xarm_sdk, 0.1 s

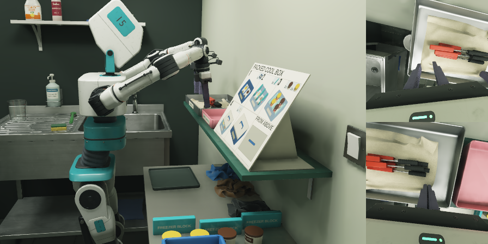R 529 -81 358, 15 2 -99, 0 -100 -2, 2. L 532 157 387, -1 -2 -100, 34 -94 2, 39. Base. Camera 178 -1683 673, 14 96 -24, 99 -14 1
right.set_servo_cartesian([529.3, -80.8, 358.0, -178.9, -8.8, 0.1])
right.set_gripper_position(12)
left.set_servo_cartesian([532.4, 157.2, 386.8, 179.1, 0.9, 19.8])
left.set_gripper_position(257)
base.move(0.0, 0.0, 0.0)

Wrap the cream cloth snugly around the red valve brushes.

right.set_servo_cartesian([529.5, -80.6, 359.0, -179.7, -7.9, 0.2])
right.set_gripper_position(0)
left.set_servo_cartesian([527.2, 161.0, 382.8, 179.4, -0.5, 11.3])
base.move(-0.1, 0.0, 0.0)
